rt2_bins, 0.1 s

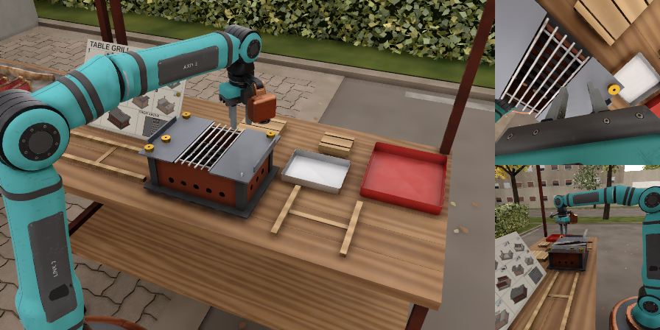R 688 -32 189, 0 1 -100, 94 -35 0, 38. Base. Camera -106 -711 796, 62 52 -59, 64 -77 0

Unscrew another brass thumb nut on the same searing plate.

0 137 118 128 128 129 99 168 128 128 128
